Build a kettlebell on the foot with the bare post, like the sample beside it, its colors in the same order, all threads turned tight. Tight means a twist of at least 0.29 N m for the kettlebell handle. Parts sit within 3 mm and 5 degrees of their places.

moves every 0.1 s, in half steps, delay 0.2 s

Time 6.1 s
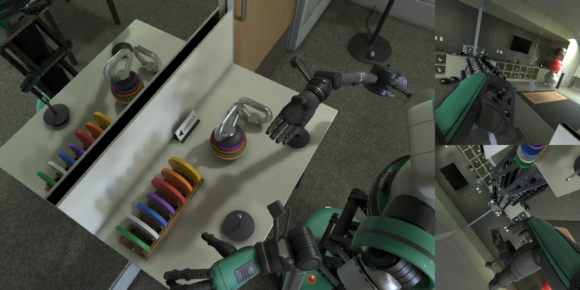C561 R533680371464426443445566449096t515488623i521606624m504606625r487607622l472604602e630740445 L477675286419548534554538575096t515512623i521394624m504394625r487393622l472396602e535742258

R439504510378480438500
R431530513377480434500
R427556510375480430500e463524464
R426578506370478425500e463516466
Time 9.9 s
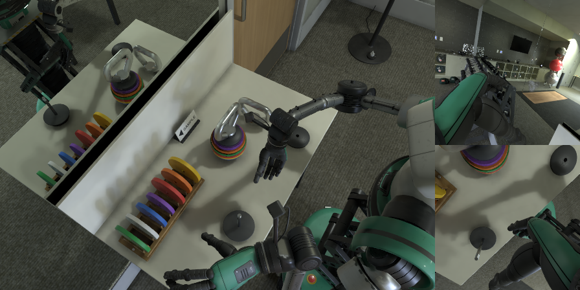C561 R523755363464558427526581552096t515490624i521603625m504604625r488604622l472603603e600736427 L477676287419548534554537576096t515510624i521397625m504396625r487396622l472398603e535742259

R496512501t500513500i500488500m500488500r500488500l501493503 L495530529503494485500t500487500i500512500m500512500r500512500l501507503
R498508498t500512500i500489500m500488500r500488500l501493503 L497524525504494487500t500488500i500511500m500512500r500512500l501507503
R500506498t500506500i500490500m500488500r500488500l500489502 L499518525504494489500t500487500i500511500m500512500r500512500l500511502e496468478
R500506498t500506500i500496500m500495500r500495500 L497520527504494487500t500488500i500511500m500512500r500512500l500514501e516420413
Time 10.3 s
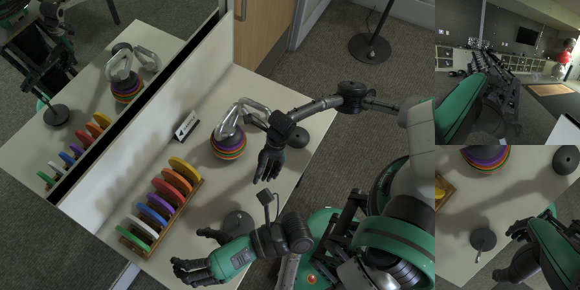C561 R522757363464558427526581552064t515507624i521586626m504587625r488587622l473593608e600737426 L477683293423556531553530579064t515493624i521414626m504413625r488413622l473407608e533741261

R498508500t500504500i500496500m500496500r500497500l500495500 L498524523503494485500t500490500i500512500m500512500r500512500l500512500e525400399
R498506498t500499500i500500499m500499500l500497500 L499526518503494485500t500491500i500513500m500512500r500512500l500511500e519418437
R498508500t500507499i500495499m500497499 L494526523503494485500t500491500i500506500m500505500r500505500l500511500e507436470
R498508500t500501500i500499500m500499500r500499500 L490526531503494485500t500497500i500505500m500505500r500505500l500505500e502436481
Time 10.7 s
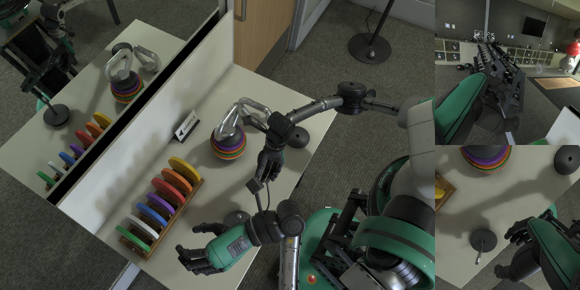C561 R522759362464558427526581552053t515512624i521580625m504580625r488581622l473583609e601737426 L476688298427562529552523582035t515479625i521429626m504429625r488428622l473424609e536725246

R498508500t500508500i500496501m500497500 L487528529503492485500t500497500m500504500l500504500e500436490
R498506500t500499500i500501500m500500501 L489528527503492485500t500497499i500504499m500502499r500503500e499440494
R498508500m500501500 L488530525503492485500t501486497i500508498m500504499e496446501
R498508500i500502500 L488530525503494485500t500498500i500501500m500501500e493452507
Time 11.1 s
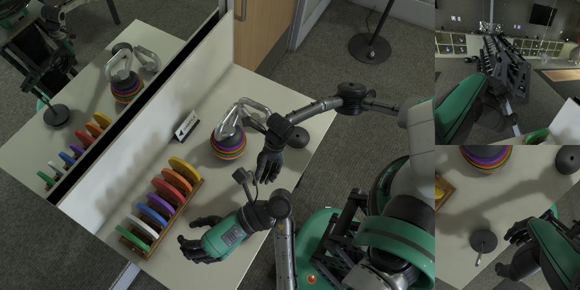C561 R521760363464558427526581552045t515518624i521577625m504578625r488580622l473582609e601738426 L474694304432568526549516586024t515474624i521435625m504434625r488433622l472431609e536712244

R496510499e500502498 L475544537500492480500t500503501i500497501m500500501e483454526
R496516499e500502498 L460562555499488474500e467458551
R494518499 L443574566497486472500i500498500m500499500e455470572
R494520501 L434582570493488475500e455488582
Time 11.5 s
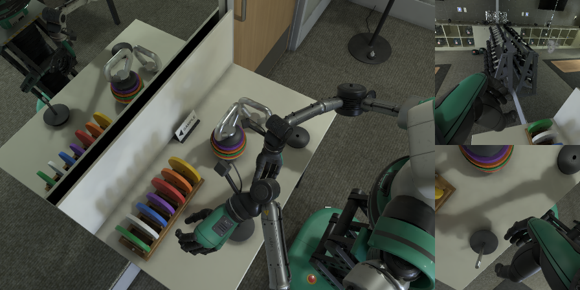C561 R521763362464558427526581552050t515515624i521579625m504580625r488580622l473582609e601738426 L469703311440577522544509589022t515472624i521435626m504435626r488434622l472432609e532703249

R494518501 L430588568490492478500e458502588
R496516499502500500500 L427590567488496482500e462512591
R496516499 L429594563487500484500e470520587
R496518499 L430598560486504489500e475522590
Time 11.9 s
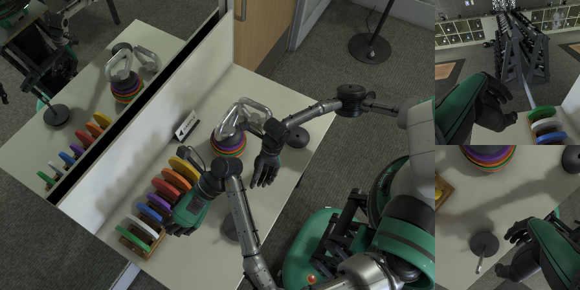C561 R519767362464558427526581552050t515515624i521579625m504580625r488580622l473582609e601739425 L455721325452587513539508592023t515472624i521434625m504434625r488434622l472432609e523702267

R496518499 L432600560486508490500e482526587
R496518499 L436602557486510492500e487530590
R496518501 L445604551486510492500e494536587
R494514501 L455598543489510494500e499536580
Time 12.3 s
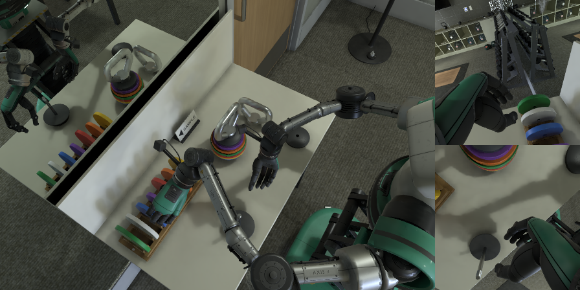C561 R518771362464559427526581553050t515515624i521579625m504580625r488580622l473582609e601741424 L442741336460591505543514589023t515472624i521434625m504434625r488434622l472432609e519707285

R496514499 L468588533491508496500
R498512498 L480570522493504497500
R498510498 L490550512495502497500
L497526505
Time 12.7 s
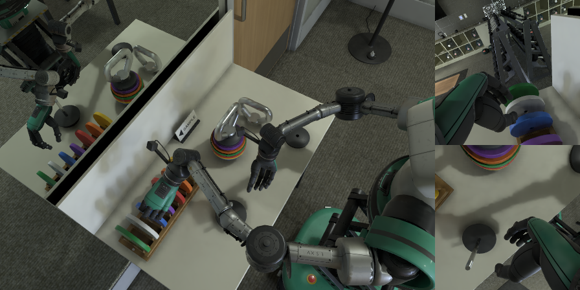C561 R517774362464559427526581553050t515515624i521579625m504580625r488580622l473582609e601741423 L434758343463593501547518586023t515472624i521434625m504434625r488434622l472432609e520713300

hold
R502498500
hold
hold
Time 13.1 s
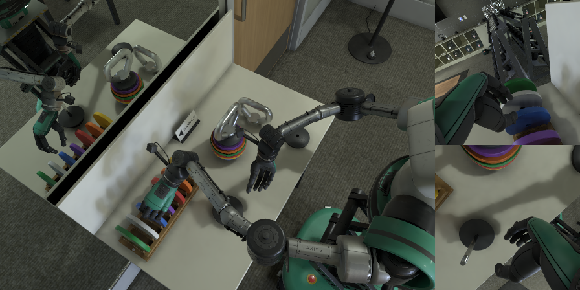C561 R517774362464559428526581553050t515515624i521579625m504580625r488580622l473582609e601742423 L434761344464593500548519586023t515472624i521434625m504434625r488434622l472432609e520715302

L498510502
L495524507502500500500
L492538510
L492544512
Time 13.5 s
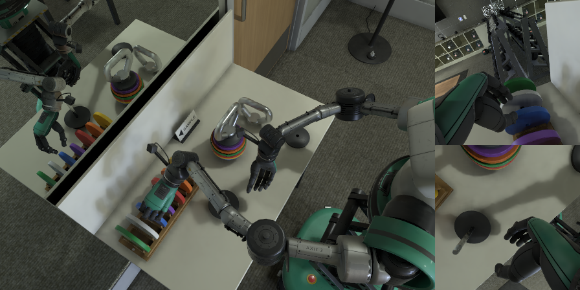C561 R517774362464559428526581553050t515515624i521579625m504580625r488580622l473582609e601742423 L433764344464593500548518586023t515472624i521434625m504434625r488434622l472432609e521716303

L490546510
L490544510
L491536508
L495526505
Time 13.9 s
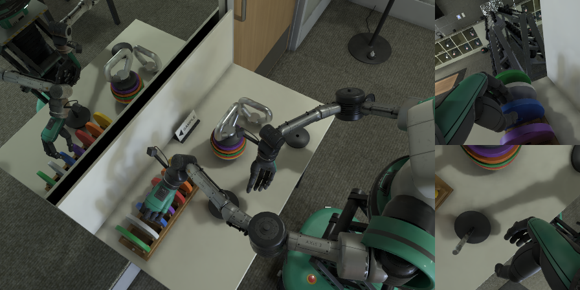C561 R517774362464559428526581553050t515515624i521579625m504580625r488580622l473582609e601742423 L431773346464593501548518586024t515472624i521434625m504434625r488434622l472432609e523721310

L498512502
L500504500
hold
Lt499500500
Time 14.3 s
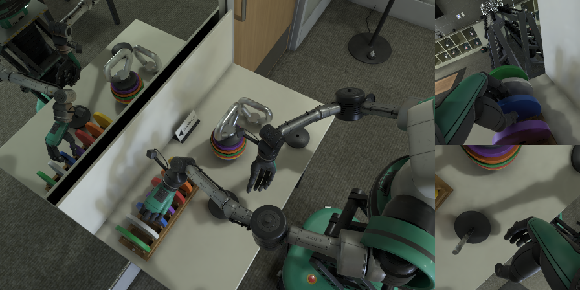C561 R517774362464559428526581553050t515515624i521579625m504580625r488580622l473582609e601742423 L430776347464593501548518586023t516472624i521434625m504434625r488433622l472432609e524722313

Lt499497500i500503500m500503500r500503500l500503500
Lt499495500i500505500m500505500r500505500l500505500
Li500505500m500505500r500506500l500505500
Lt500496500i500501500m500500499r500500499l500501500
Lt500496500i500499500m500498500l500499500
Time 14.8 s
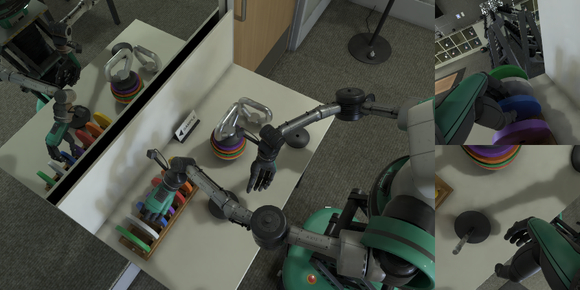C561 R517774362464559428526581553050t515515624i521579625m504580625r488580622l473582609e601742423 L430776347464593501548518586016t515468624i521437626m504437626r487436622l472435609e524723313

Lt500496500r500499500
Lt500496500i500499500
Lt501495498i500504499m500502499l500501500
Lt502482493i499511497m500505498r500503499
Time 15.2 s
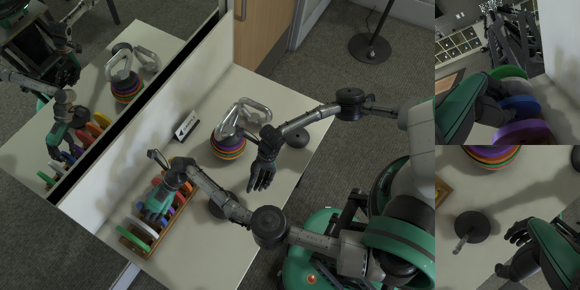C561 R517774362464559428526581553050t515515624i521579625m504580625r488580622l473582609e601742423 L430776347464593501548518586013t515464625i521436626m504436625r487435622l472435609e524723313

Lt504470486i499518494m500509497r500505498l501503500
R500498500498500500500 Lt504467483i499519493m500509497r501506498l501503499
R500486502491502508500 Li499519492m501509496l501503499
R498472502483506516500 Li499520492m501509496
R494466503470508524500 L502498502l500502500
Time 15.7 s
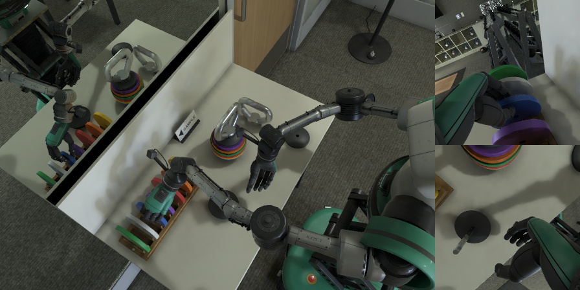C561 R517773362463556426525583551050t515515624i521579625m504580625r488580622l473582609e602742424 L430777347464593501548518586008t515461624i521438625m504437625r488437621l472436609e524723313

R488466502463510530500
R484470503460512534500 L502496502
R482472501458512535500 L502492502
R480478502456512535500 L500478500l501503499
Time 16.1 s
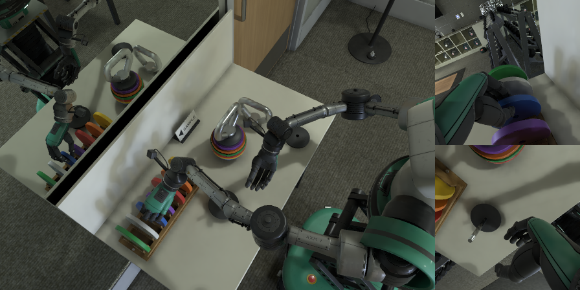C561 R514765362449529419510595528050t515515624i521579625m504580625r488580622l473582609e611749427 L430776347464593501548518586008t515461624i520438625m504437625r488437621l472435609e524723313

R478480500456512537500 L500458500
R479480498456512537500e543550482 L500434500
R479480498456512537500 L504416501
R479480498456512537500 L506394499e489452486
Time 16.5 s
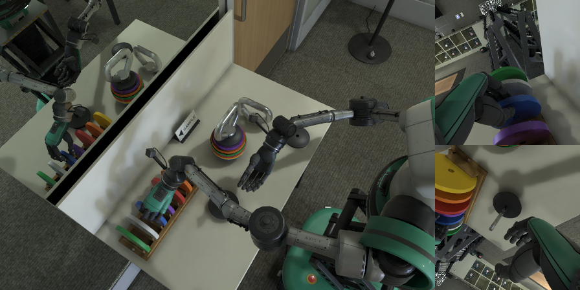C561 R508760362440490421487599497050t515515624i521579625m504580625r488580622l473582609e620760425 L430772347465594501548517586008t515461624i520439625m504438625r488437621l472437609e523720311

R475480497456512537500 L506382499e493446485
R471480497456514535500 L510378498500502500500e492446479
R469480496456514535500 L518388501502506498500e494452469
R466476494460512534500 L537388503504512497500e490452449
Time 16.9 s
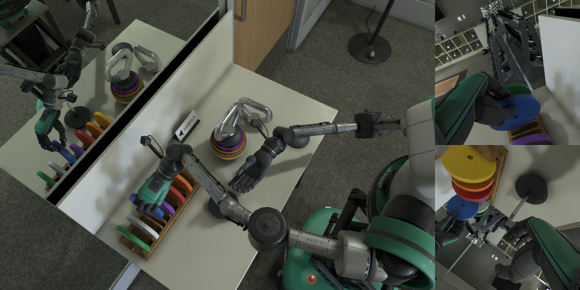C561 R503754362441452435461587470050t515515624i521579625m504580625r488580622l473582609e624769414 L431751347465594501549517586008t515461624i520438625m504438625r488438621l473438608e521711308

R468472494463512531500 L560390503504516499500e491456431
R475472495470510524500e475508423 L584400502504518497500e495460422
R481476496479508518500e477498454 L598410502504520497500e500466425
R489484498490504510500 L609422506503520495500e505474430
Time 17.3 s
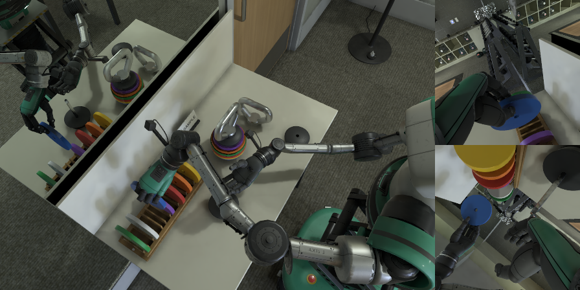C561 R496748362450425456442566453050t515515624i521579625m504580625r488580622l473582609e620774396 L441731348466594507557514581008t515461624i520438625m504438625r488439621l473438608e520702295

L616434508503520495500m500508497r500502500e505482442
L620446512502518498500e506478458
Re500502502 L623456515500516498500e510462468
R504494499 L620464522500512500500r500503499e515442483
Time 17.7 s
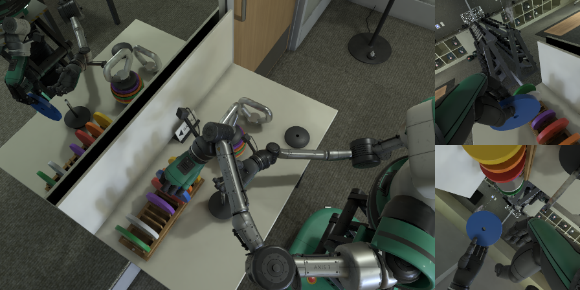C561 R494747362452421461438562451050t515515624i521579625m504580625r488580622l473582609e618774393 L463719350470594513568512572008t515461624i520438625m504438625r488438621l473438608e521698283

L615476525500510498500e517438493
L599484530500508498500e516444507
L583488531500506498500e515448515
L563492531500504498500e514456522
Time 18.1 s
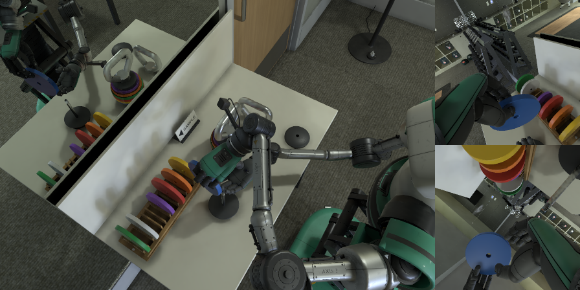C561 R494746362453421461438562451050t515515624i521579625m504580625r488580622l473582609e618774393 L486715355471594516573512567008t515461624i520438625m504438625r488439621l473438608e524687280

L544492526e514460520
L525492515500502500500e509478513
Le505488503
hold
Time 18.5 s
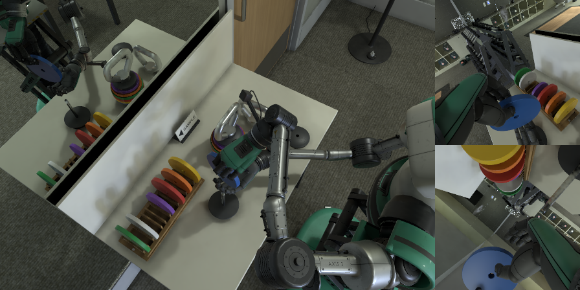C561 R494746362453421461438562451050t515515624i521579625m504580625r488580622l473582609e618774393 L495715360471594516575512565008t515461624i520438625m504438625r488439621l473438608e526680284

hold
hold
hold
L506490499t502468484
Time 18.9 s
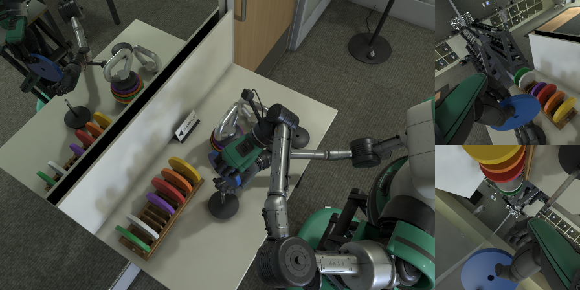C561 R494746362452421461438562451050t515515624i521579625m504580625r488580622l473582609e618774393 L495715360471594516575512565008t515461624i520438625m504438625r488439621l473438608e526680284

R504496499 L506488499
L506490499
R504496499
hold
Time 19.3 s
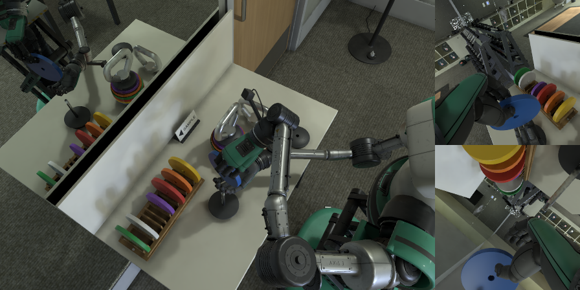C561 R494746362452421461438562451050t515515624i521579625m504580625r488580622l473582609e618774393 L495715360471594516575512565008t515462624i520438625m504438625r488439621l473438608e526680284

hold
R500496502505498503500t500505500i500495500m500495500r500495500l500495500 L504496499e502496500
R498494502510498508500t500511500i500489500m500490500r500489500l500489500e489492514 L504502499e504492499
R494492503514498511500t500512500i500488500m500488500r500488500l500488500e482486524 L504508499e504490499
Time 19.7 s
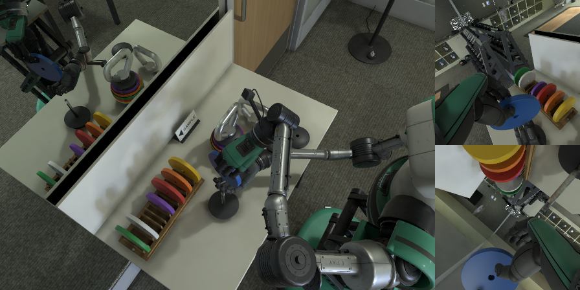C561 R494746362453421460438562451049t515515624i521579625m504579625r488580622l473582609e618774394 L495715360471594516575512565008t515461624i520438625m504438625r488439621l473438608e526680284

R494490503515496513500t500510500i500487500m500488500r500488500l500488500e481482526 L504510499500500500500e504490499
R495490505514496511500t500509500i500494500m500489500e482482522 L506508499e504490499
R496492503512498510500t500508500i500499500m500495500r500494500l500495500e487486517 L506506499e506490499
Rt500499500i500502500m500496500r500499500l500496500 Le504492499
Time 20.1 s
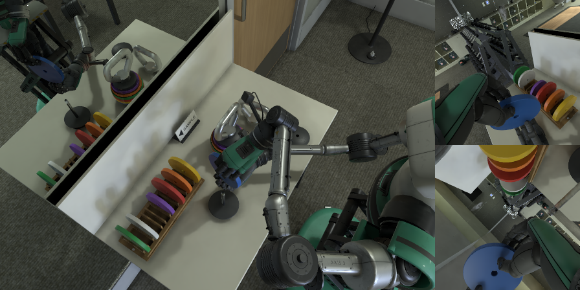C561 R493744363461422451434561456019t515529624i521563626m504563625r488564622l472565609e614770398 L495719360472595516575511565008t515461624i520438625m504438625r488439621l473438608e527678284

Rt501509497i500490497m500497498r500497499l500494500
Rt502522491i499483495m500493496r500494498
R504496499502500500500t504532485i499480493m500491495r501494498 L504492497500500500500
R504496501505500495500r501494498 L499492496503500495500e503496493
